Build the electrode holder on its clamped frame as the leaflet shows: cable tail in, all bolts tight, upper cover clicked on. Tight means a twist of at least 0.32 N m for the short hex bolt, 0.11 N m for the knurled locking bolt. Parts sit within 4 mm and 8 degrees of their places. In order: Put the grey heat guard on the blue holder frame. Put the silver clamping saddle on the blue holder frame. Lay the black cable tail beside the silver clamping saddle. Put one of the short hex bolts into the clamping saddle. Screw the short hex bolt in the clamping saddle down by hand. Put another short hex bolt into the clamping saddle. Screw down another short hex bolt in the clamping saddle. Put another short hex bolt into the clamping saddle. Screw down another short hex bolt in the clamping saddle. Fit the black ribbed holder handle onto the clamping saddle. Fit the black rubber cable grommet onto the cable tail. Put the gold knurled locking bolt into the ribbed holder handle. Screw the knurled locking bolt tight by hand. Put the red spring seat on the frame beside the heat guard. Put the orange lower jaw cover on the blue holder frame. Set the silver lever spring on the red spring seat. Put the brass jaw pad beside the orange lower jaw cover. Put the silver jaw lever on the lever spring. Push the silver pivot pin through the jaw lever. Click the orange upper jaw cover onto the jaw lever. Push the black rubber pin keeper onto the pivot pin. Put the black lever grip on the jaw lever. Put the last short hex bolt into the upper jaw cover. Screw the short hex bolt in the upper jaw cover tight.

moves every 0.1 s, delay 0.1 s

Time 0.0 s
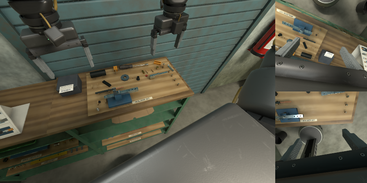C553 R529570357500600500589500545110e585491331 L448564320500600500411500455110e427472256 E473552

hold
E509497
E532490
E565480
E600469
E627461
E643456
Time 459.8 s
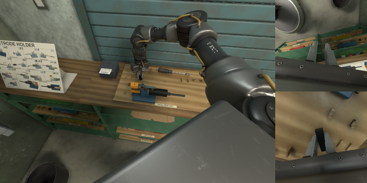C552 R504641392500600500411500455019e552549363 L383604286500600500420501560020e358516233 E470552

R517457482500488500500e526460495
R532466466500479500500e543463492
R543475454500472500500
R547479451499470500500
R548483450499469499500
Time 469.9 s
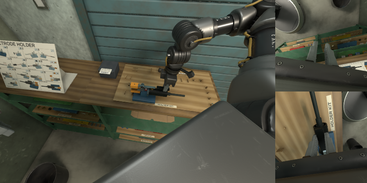C552 R538623350495600501485500401019e599533349 L383605286500600500420500560020e358516233 E470552

hold
hold
hold
hold
hold
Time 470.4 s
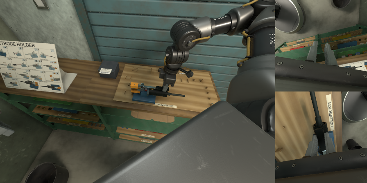C552 R537623350495600500486499401019e597533350 L383605286500600500420500560020e358516233 E470552

R499500500
R498500500
R496500500
R495500501
R494500501
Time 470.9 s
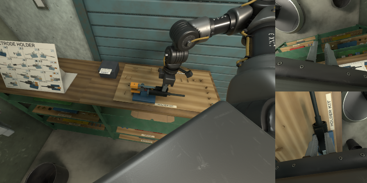C552 R536623350496600500486499401019e596533351 L383605286500600500420500560020e358516233 E470552

R493499501
R502500499
R505500499
hold
hold
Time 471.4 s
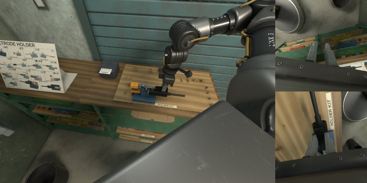C552 R536623350495600500486500401019e596533351 L383605286500600500420501560020e358516233 E470552

hold
hold
hold
R499499500500501500500
hold
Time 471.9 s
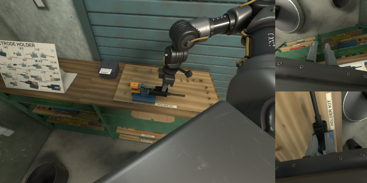C552 R536623350495600500486499401019e596533351 L383605286500600500420500560020e358516233 E470552

R497500500
R496500501
R495500501
R495500501
R494499500
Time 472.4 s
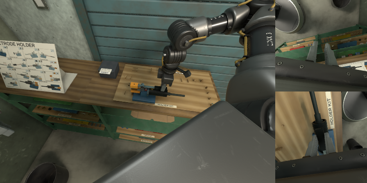C552 R534623351496600500485499401019e594532352 L383604286500600500420500560020e358516233 E470552

R495499500
hold
hold
hold
R494500501
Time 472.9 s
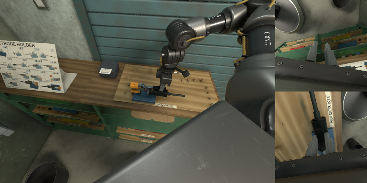C552 R533623351496600500485499401019e593532352 L383605286500600500420500560020e358516233 E470552

R487500502
R483500502
R484499502
R490499501
hold
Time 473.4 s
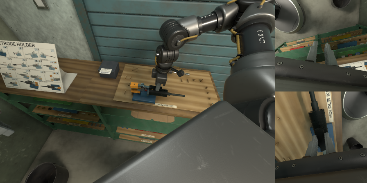C552 R527623352496600500485500401019e587531354 L383605286500600500420501560020e358516233 E470552

hold
hold
hold
R500500500
hold
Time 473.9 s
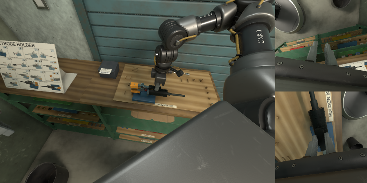C552 R527623352496600500485499401019e586531355 L383605286500600500420500560020e358516233 E470552

R499500500
R498500500
R495499501
R495499501
hold
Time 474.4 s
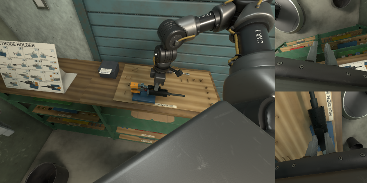C552 R525623352496600500485499401019e585531355 L383604286500600500420500560020e358516233 E470552

hold
hold
R500500500500500500510
R500500500500500500507
hold
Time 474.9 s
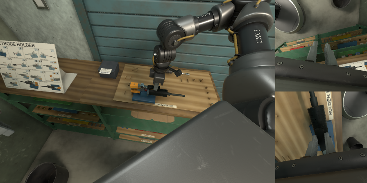C552 R525623352496600500485499401020e584531355 L383604286500600500420500560020e358516233 E470552

hold
hold
hold
R500491499
R501482499
R501471500
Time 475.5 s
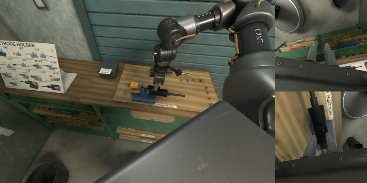C552 R525620352496600500485499401026e585529354 L383605286500600500420501560020e358516233 E470552

R501468500e504479492
R500471499
R500478499
R500488500
hold
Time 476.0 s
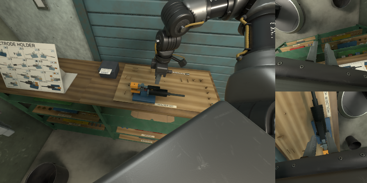C552 R525608352495600500485500401026e587523352 L383605286500600500420500560020e358516234 E470552

hold
hold
hold
B504500495
B517500482
B533499462
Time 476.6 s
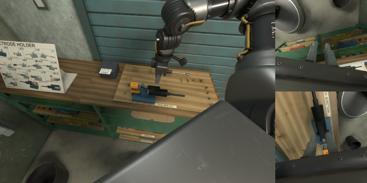C552 R525607352495600500485500401026e586522353 L383605286500600500420500560020e357517236 E470552

R499502504 L498502505 B544497443
L499503508 B545497438
B536497451
B519498471
B506498479
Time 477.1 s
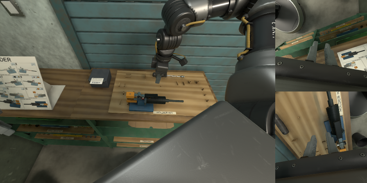C552 R526609351496600499485499401026e588522348 L383605285501600499420501560020e359516231 E470552

B500498477
B499498464
B499498449
L500503508 B500498438
B501498429
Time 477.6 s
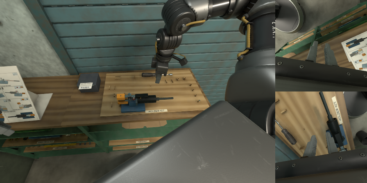C552 R526607353496600501485500401026e590522351 L383605287500600500420500560020e358517239 E470552

R501500500 L501499501 B501499427
L502497496 B500499428
R502497496501500500500 B500499434
B500499446
B500499459
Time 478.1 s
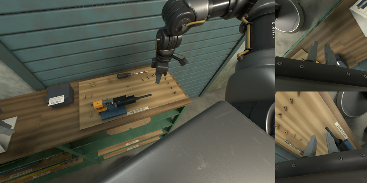C552 R526607352495600500485500401026e587522352 L383604287500600500420500560020e357516235 E470552

R497501501 B500499475
L499500497
R498499498 L499499496
hold
hold
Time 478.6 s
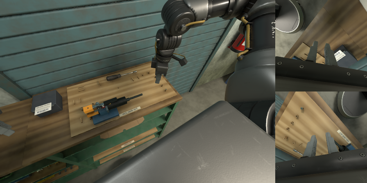C552 R525608352496600501485500401026e586522352 L383605286500600500420500560020e358516234 E470552

hold
hold
hold
hold
hold
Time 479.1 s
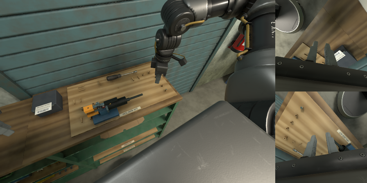C552 R525608352496600500485500401026e586522352 L383605286500600500420500560020e358516233 E470552

hold
R507507505 B500500500
R516516510500500499500
R527527516
R534535521500500498491
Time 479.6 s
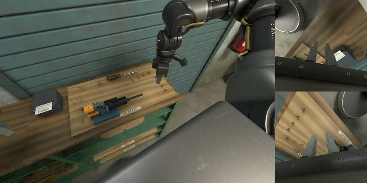C552 R529612355497600500485500401026e591527352 L383605286500600500420500560020e358516234 E470552

R538539524500499498500
R537538523500499498500
R529529518e515517495
R520520512501500499500
R510509506501500499500
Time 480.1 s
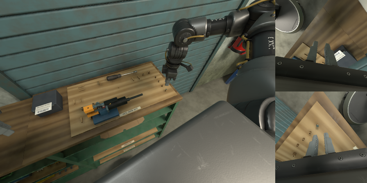C552 R545628364499600499486499401017e599537349 L383605286500600500420500560020e357516233 E470552

hold
hold
hold
R499510500500499500500
R498521500
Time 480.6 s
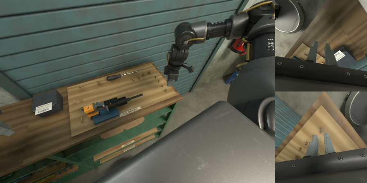C552 R547631366500600500486500401017e601538349 L383605286500600500420500560020e358517233 E470552

R498529500500499500500
R498529500
R500523500e497516503
R500515499e501513501
R500507500e501509500
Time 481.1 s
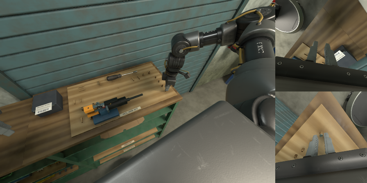C552 R547643366500600500488500401017e598544351 L383605286500600500420500560020e358517233 E470552

R500502500
hold
hold
R500500500500499500483
hold
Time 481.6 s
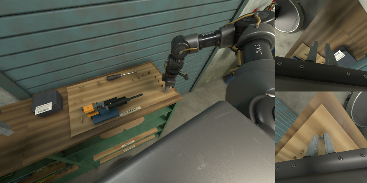C552 R547644366500600500488500401017e598546352 L383604286500600500420500560020e358516233 E470552

R500500500500500500500
hold
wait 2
R500489500
R498478499500499500500
R490466495500496500500
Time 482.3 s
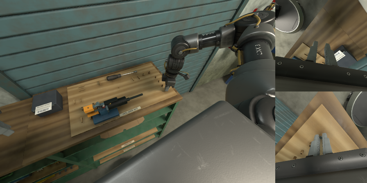C552 R547643366500600500488500401009e599546351 L383604286500600500420500560020e358516233 E470552

R480463490500492500500
R463468483500484499500
R449478477500478499500e453478517
R439484474500475499500
R439485474499475500500
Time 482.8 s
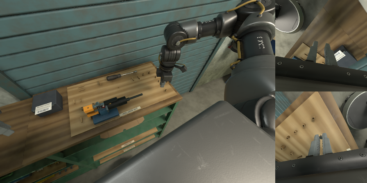C552 R533628360500600501508501400009e588537355 L383604286500600500420500560020e357516233 E470552

R439485473499474500500
R441485472499474501500
R440485472500474501500e435483502
R440484473500474500500e435482497
R439484473500474500500e434483492
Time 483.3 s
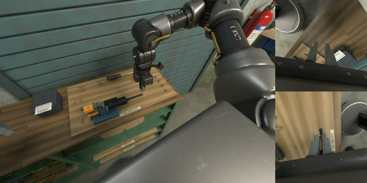C552 R503620347500600500550500413009e558529360 L383604286500600500420500560020e358516233 E470552

R439485473499475500500e438487488
R439484473500475500500e439487484
R440484473500474501500e442487480
R441484473500474501500
R441485473500475500500
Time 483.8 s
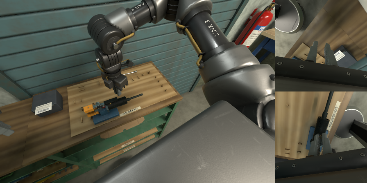C552 R470612332500600500585500448009e520520351 L383605286500600500420500560020e358516233 E470552

R440485473500475500500
R442487474500475501500
R453500479500480501500
R467515485500486501500
R484524493500493500500
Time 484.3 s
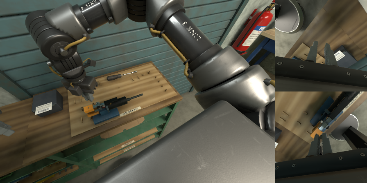C552 R443608320501600500599499485009e497519337 L383605286500600500420500560020e358516234 E470552

R495522499
R501515501
hold
hold
hold
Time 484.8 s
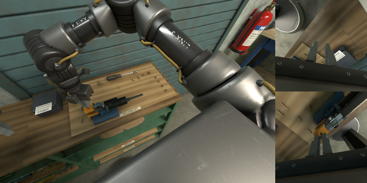C552 R440615319500600500599500489009e494523336 L383605286500600500420500560020e358516233 E470552

hold
hold
hold
R500500501
hold
hold
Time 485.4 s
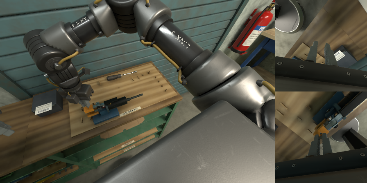C552 R440615319500600500599500489009e495523336 L383605286500600500420500560020e358516233 E470552

R501500500
hold
hold
R500505500
R500509499499500501500
R500508499
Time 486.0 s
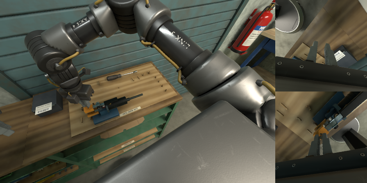C552 R440617319500600500599500489009e494524337 L383605286500600500420500560020e358516233 E470552

hold
hold
hold
hold
hold
hold
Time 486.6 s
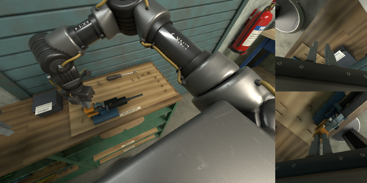C552 R440618319499600499599500489009e495525338 L383605286500600500420500560020e358516233 E470552

R500500500
hold
R500500499
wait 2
R500500500
R500501500
hold
R500502500
R500503500
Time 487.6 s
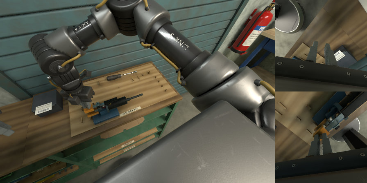C552 R440618319499600499599500489009e495525337 L383605286500600500420500560020e358516233 E470552

R500504500
R500504500
hold
R500500500
hold
hold
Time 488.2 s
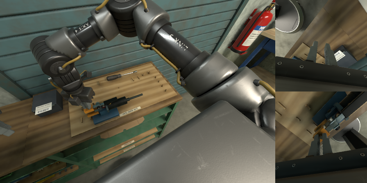C552 R440620319499600499599500489009e494526338 L383605286500600500420500560020e358517234 E470552

hold
hold
hold
R500500500500524500500
R500500500500548500500
R500500500499561500500e500505502
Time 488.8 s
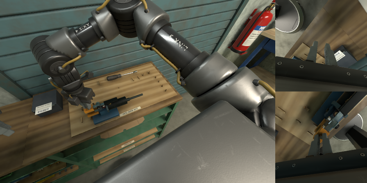C552 R440620319499600499595500470009e494527338 L383605286500600500420500560020e358516233 E470552

R500500500499563500500
R500500500500562500500e500500500
R500500500500562500500e500501500
R500500500500563500500e499497498
R500500500500563500500e500500500
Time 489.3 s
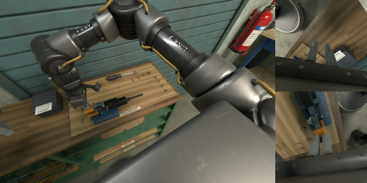C552 R440619319499600500518500402009e495529339 L383605286500600500420500560020e358516234 E470552

R500500500500562500500e499499499
R500500500500563500500e499500499
R500500500500562500500e499497498
R500500500500563500500e499500499
R500500500500564500500e499499499
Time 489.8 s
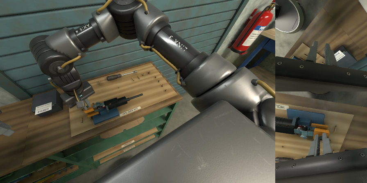C552 R440619319499600500422500437009e494528338 L383605286500600500420500560020e358516233 E470552

R500500500500564500500e499502500
R501500500500563500500e498499498
R501500500500562500500e499500499
R501500500500562500500e499497498
R501500500500563500500e500500500
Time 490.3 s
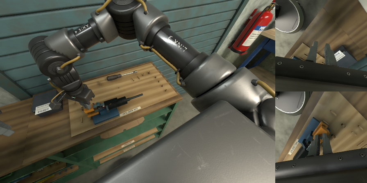C552 R440620319500600501413500549009e494528338 L383605286500600500420500560020e358516233 E470552

R501500500500563500500e499499499
R501500500500563500500e499502500
R501500500500563500500e500500500
R501500499500562500500e501501501
R500500499499563500500
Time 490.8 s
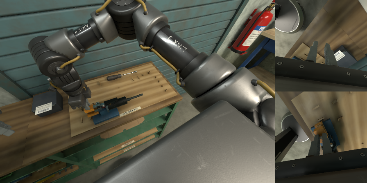C552 R440620319500600501492499600009e494528338 L383605286500600500420500560020e358516233 E470552

R500500499499559500500
R500500500500539500500e501507503
R500500500500517500500
hold
hold
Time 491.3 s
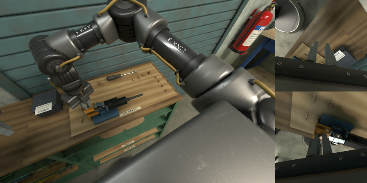C552 R440620319501600499556500583009e494531339 L383605286500600500420500560020e358516233 E470552

hold
hold
R500500500500500500510
R500500500500500500509
hold
hold
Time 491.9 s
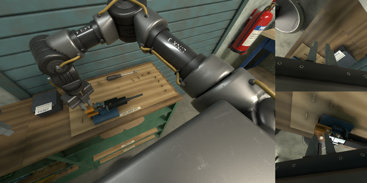C552 R440620319500600499556500583019e494531339 L383605286500600500420500560020e358516233 E470552

R501500500500487500500
R501500500500464500500
R500500500500445500500
R500500500500438500500e498484493
R500499500500437500500
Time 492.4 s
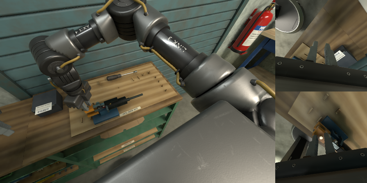C552 R440620319501600500496500600018e494528337 L383605286500600500420500560020e358516233 E470552

R500499500500436500500
R500500500500436501500
R500500500500437501500e499483491
R500500500500438500500
R500499500500437500500
